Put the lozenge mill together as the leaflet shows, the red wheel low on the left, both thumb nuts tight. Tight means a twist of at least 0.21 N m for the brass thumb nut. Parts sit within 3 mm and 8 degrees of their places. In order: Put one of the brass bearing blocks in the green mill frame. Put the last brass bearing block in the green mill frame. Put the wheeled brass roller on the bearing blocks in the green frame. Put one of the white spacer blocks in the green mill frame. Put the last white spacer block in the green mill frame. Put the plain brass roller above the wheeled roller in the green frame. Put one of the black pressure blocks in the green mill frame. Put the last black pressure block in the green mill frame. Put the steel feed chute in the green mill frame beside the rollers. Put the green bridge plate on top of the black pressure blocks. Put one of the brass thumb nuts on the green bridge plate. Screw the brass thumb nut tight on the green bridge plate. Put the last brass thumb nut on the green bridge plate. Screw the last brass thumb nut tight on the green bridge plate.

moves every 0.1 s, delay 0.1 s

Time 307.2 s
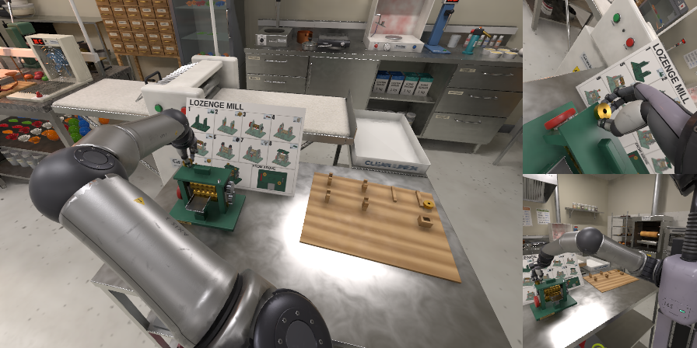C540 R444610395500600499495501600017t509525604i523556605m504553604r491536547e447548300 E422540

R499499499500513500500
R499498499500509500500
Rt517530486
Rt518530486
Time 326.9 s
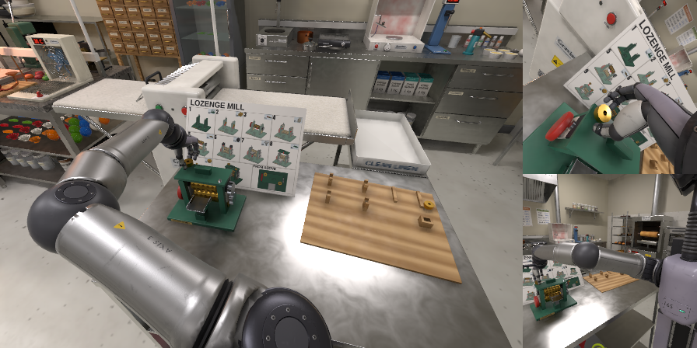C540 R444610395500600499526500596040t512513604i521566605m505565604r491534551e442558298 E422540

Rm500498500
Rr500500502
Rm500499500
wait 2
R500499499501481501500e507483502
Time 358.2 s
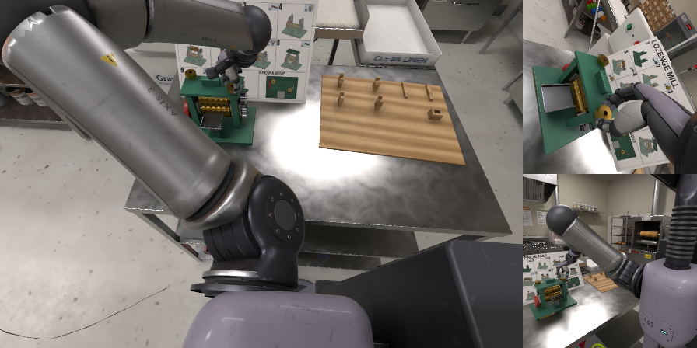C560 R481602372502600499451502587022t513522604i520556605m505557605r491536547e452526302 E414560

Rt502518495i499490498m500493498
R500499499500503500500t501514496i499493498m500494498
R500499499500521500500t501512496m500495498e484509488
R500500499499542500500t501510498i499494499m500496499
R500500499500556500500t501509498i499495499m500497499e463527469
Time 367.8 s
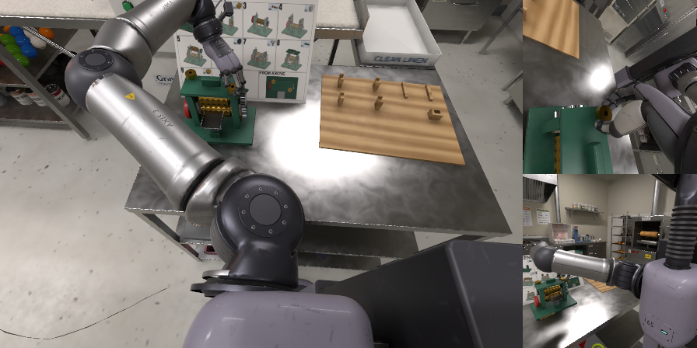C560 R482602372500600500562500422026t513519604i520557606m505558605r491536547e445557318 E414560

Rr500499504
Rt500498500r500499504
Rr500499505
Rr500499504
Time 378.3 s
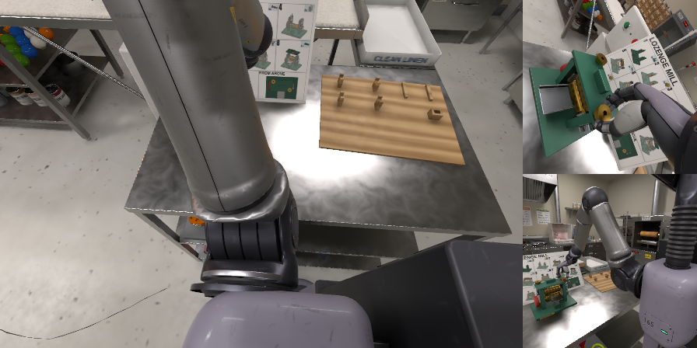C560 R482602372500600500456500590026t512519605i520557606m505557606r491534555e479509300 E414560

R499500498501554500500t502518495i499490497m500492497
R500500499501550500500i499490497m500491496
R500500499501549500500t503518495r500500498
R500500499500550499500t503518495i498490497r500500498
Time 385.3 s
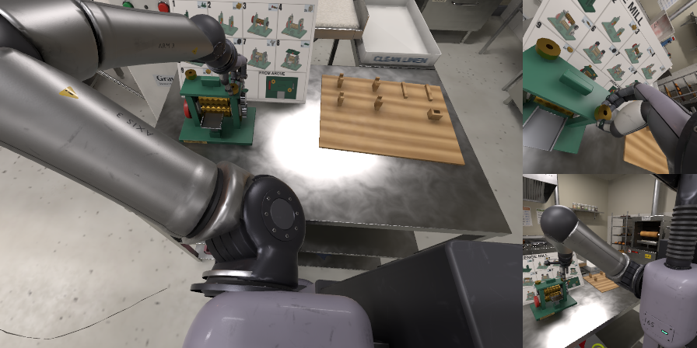C560 R482602373499600500545501589020t510522604i521555605m505555604r491534552e444529290 E414560

R500500500500563499500t506512497i498493498m500498499r500500498
R500501500500568499500t506508499i499495499m500499500r500501498
R500500500500571499500t506506499i500496499m501500500r500501498e501551538
R501500500500572499500t506506499m500500501
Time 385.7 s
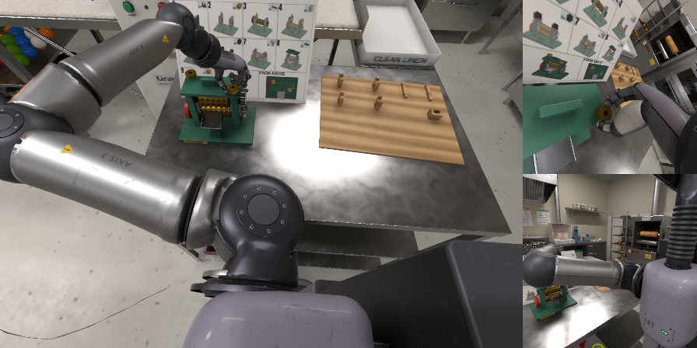C560 R481603373499600500593501538022t510521604i520556605m505556604r491534549e431556292 E414560

R501500501499571499500i499495499m500499500r500501499
R501500501499571499500t506509498i499494498m500497499
R501500501499569499500t506511497i499492498m500496498r500501499e532490550
R501500500499556499500t506513497i499491498m500495498e530481540
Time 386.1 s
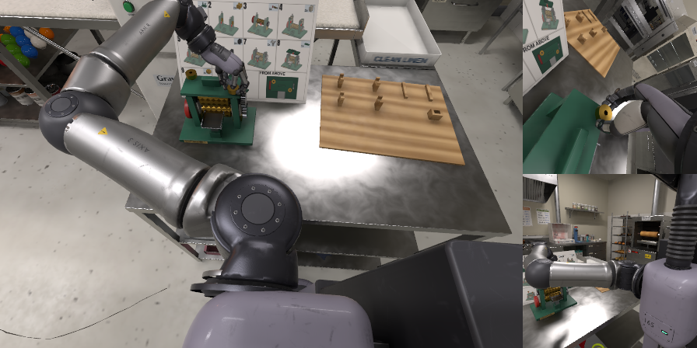C560 R482603373500600501591501458022t511522604i520556605m505557605r491535548e436565307 E414560

R501499500499539500500t506515496i498490498m500494498e525476528
R501499500499522500500t506517495i498489497m500493497
R501499500499511501500e511486509
Rt506515496m500494498
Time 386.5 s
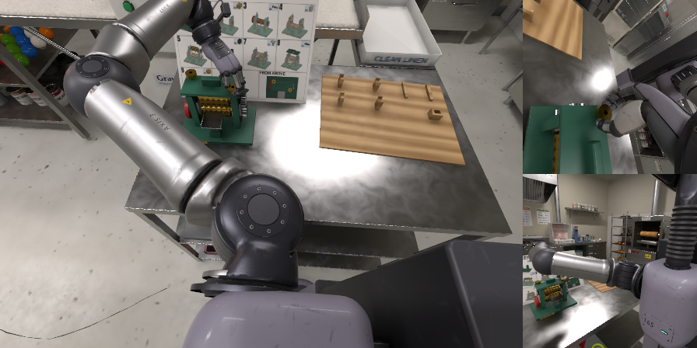C560 R481603372501600500564500424021t512522604i520556606m505556604r491536547e444559317 E414560

hold
Rt505514496
Ri499490497m499495498
Rt505513497i499491498
Rt505512497m500496498
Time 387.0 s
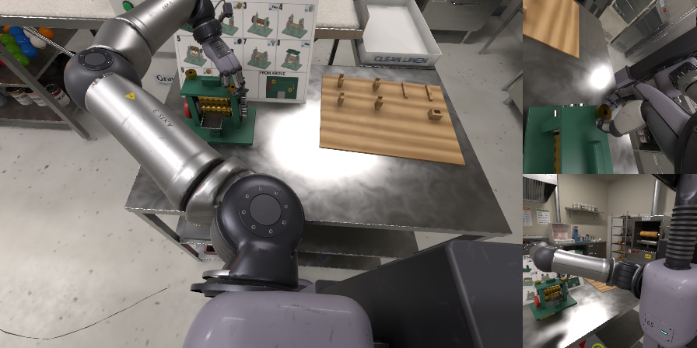C560 R481603372500600500563500422022t512522604i520556606m505556604r491536547e445557318 E414560

Rt503507499i499495499m500498500
Rt500501500i500499500m501500500
Rt500499500i500501500m500501500
Rt500498500i500502500m500502500
Rt501496500i500503500m500504500
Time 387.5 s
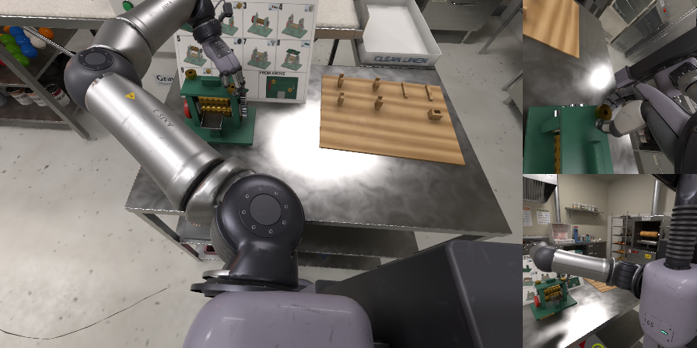C560 R481603372500600500563500422025t512521604i520558606m505558605r491536547e445557318 E414560

R501499499500500500500t501494500i500507500m500506500r500499502
R501499499i500505499m500506500r500499504
Rt500497500m500503500r500499504
Rr500499505
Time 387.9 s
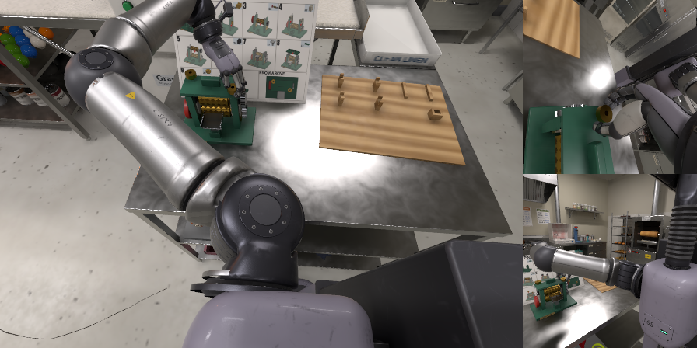C560 R482603372500600500563500422036t513515604i520564605m505564605r491535550e445557318 E414560

Rr500499504
R500499499500490500500r500499503
R500499499501469500500r500500502
R499499499501449501500
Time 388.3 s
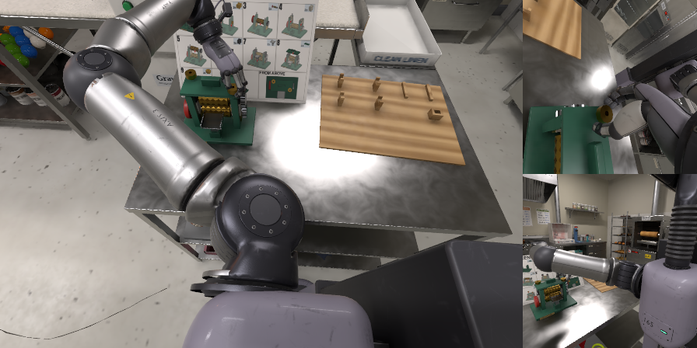C560 R482603372500600500567500426037t512514604i520564605m505564605r492533554e445557318 E414560

R499499498500436500500
R500499498500431500500
R500499498500430499500
R500498499501430499500e493467453
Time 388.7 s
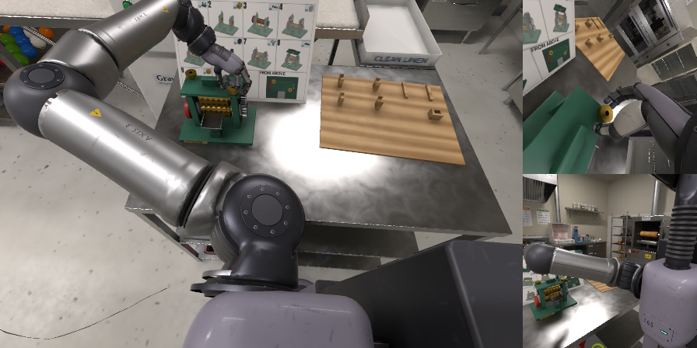C560 R482603373499600500599501487037t512514604i520564605m505564605r491534555e437553305 E414560

R501498499501430499500
R501498499501430499500
R501498498501431499500
R501498498502433500500e578414501
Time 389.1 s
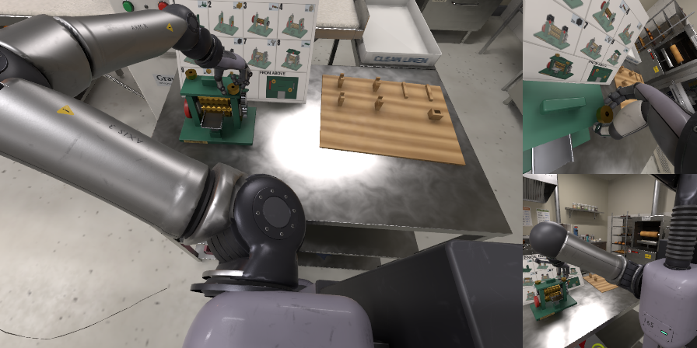C560 R482603373499600499578502563037t512514604i520564605m505564605r491534555e438538292 E414560

R500498498502437500500
R501498499502442500500
R500499499502454499500e601461519
R499499499501469500500
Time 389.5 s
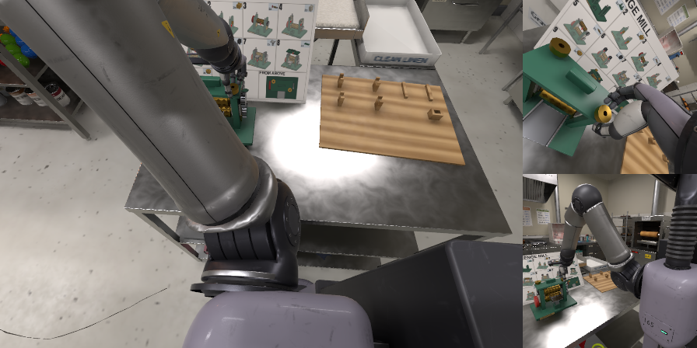C560 R482603373500600499517501598037t512514604i520564605m505564605r491534555e468511294 E414560

R499500497499480499500e526495506
R498500498500485499500e504500503
R498499500501486500500e500501502
R499498501502487500500e504501503
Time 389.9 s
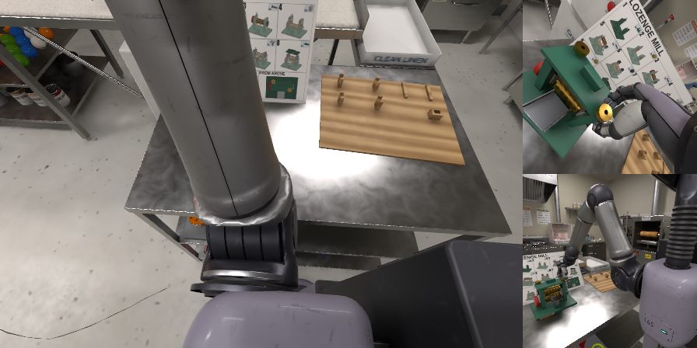C560 R482603372500600499493501600037t512514604i520564605m505564605r491534555e484507296 E414560

R500498501501487500500e506500504
R500498500501487500500e504500504
R499499499500487500500
R500499499500488500500e501502504
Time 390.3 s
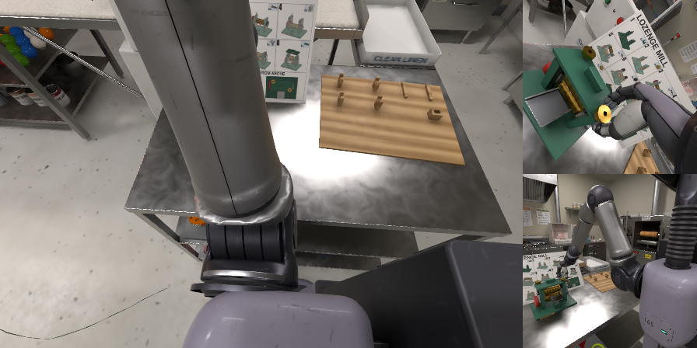C560 R481603373500600500478500598037t512514604i520564605m505564605r491534555e485507297 E414560

R500499499500488500500e500502505
R500499499500486500500e497503506
R500499499500483500500t500502500i500499500m500499500e495504508
R500500499500485500500t500505500i500496500m500496500e493505507
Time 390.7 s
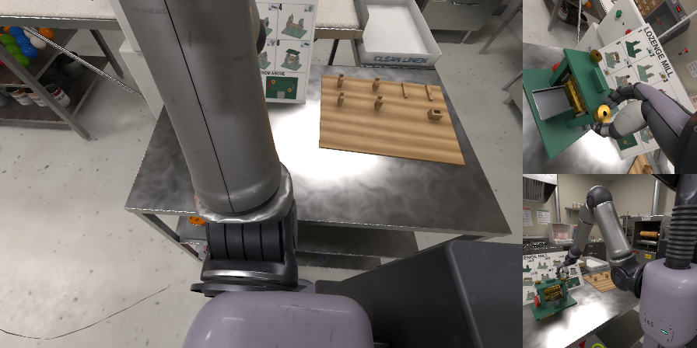C560 R482603373500600500463500593037t512514604i520564605m505564605r491534555e485507299 E414560

R500500499e490505505
Rt500504500i500496500m500496500e489504503
Rt500499500i500496500m500496500e487504501
R499499499500516500500i500496500m500496500e461510494
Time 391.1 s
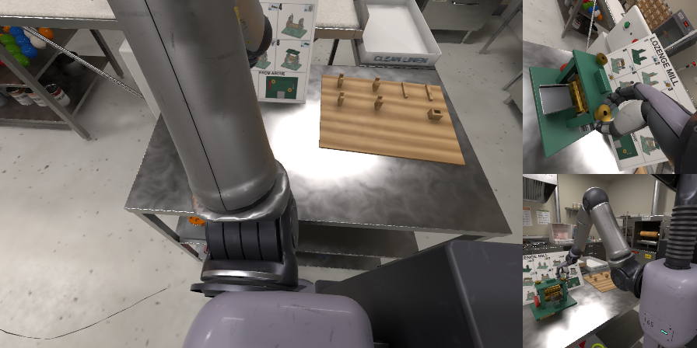C560 R482603372500600500454500589029t512518604i520560605m505560605r491534555e482509300 E414560

R499499500500538500500t500502500i500501500m501500500e434520483
R499500499500551500500t501515497i499496499m500495498r500500499
R498500498501553500500t503529491i498488497m500489496r500500497
R499500499501550500500t505538482i498482494m499483493
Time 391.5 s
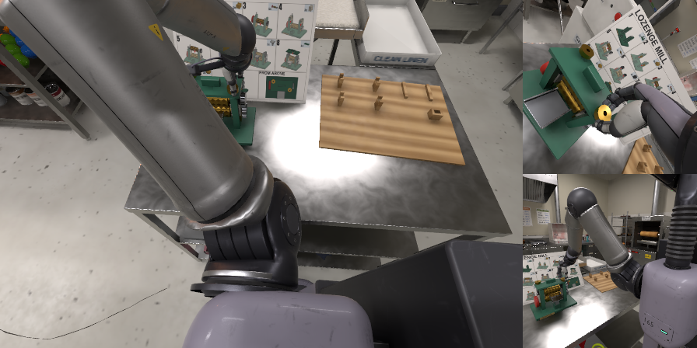C560 R482603372500600499492501600023t511521604i520557605m505557604r491534555e466513296 E414560

R500500500501549500500
R500500501500550499500t507534484i498482494m499483493r500500498
R500500501500552499500t507528489i498486496m500487495r500500498
R500500501500558499500t508522492i498490497m500491496r500500498e453591501
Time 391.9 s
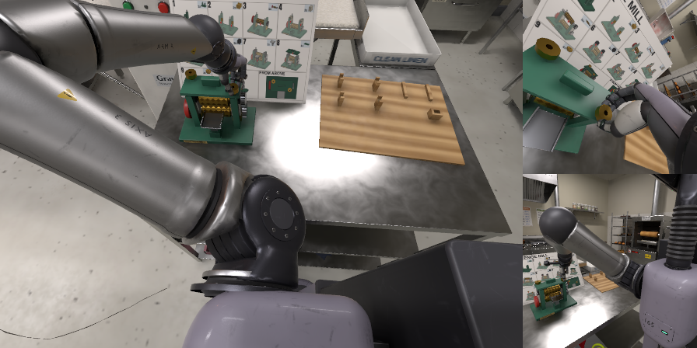C560 R482603373499600499546501589020t508523604i521555605m504555604r491534552e443529290 E414560

R500500500500564499500t509516495i498493498m500494498r500500498
R500500500500569499500t509512497i498495499m500496499r500501498e487569525
R501500500500571499500t508509498i499497499m500497499r500501498
R501500501500571499500t507507499m500498499r500501498
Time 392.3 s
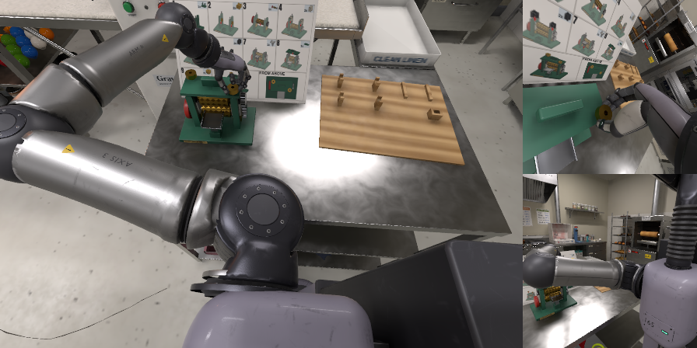C560 R481603373499600500593501536022t510522604i520557605m505556605r491535549e431557293 E414560

R501500501499571499500m500497499e521520553
R501500501499571499500t505510498i499494499m500495499r500501499
R501499500499568499500t504516496i499492498m500492498e532489550
R501499500499554499500t504521494i498489498m500490497e530477539
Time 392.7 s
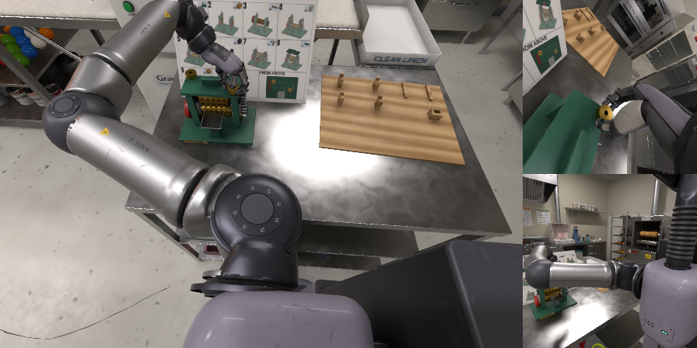C560 R482603373500600501590501457022t512522604i520557605m504557605r491536547e436565308 E414560

R501499500499537500500t504520494i498489497e524474526
R501500500499521501500t505518494i498490497m500491497
Rt504515496i499492498m501493498e510487508
R501500500500504501500t504513496i499493498m501494498
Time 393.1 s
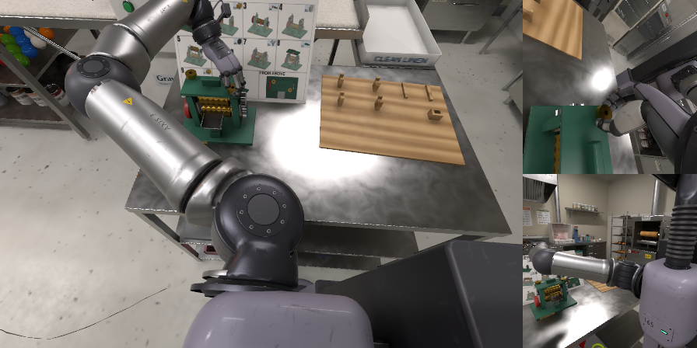C560 R482603373501600500564500423021t512523604i519557605m504556605r491536547e444559318 E414560

Rt503512497
R501500500t503511497i499494498m500495498
Rt503510497
Rt503511497
Rt503515496i499492498m500493498
Rt502508498i500496499m500496499
Rt500500501i500501500m500500501
Rt500498500i500502500m500502500
Rt500497500i500503500m500503500
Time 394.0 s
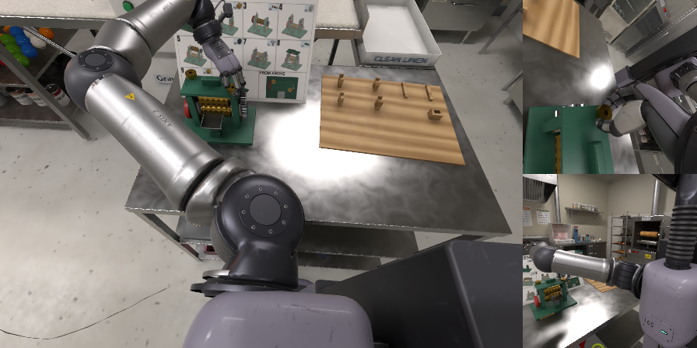C560 R482603373501600500562500422023t512521604i520558605m505557605r491536547e445557318 E414560

Rt500496499i500504500m500504499
Rt500495500i500505500m500505500r500499502
Ri500503500m501505500r500499504
Rm501503500r500498505
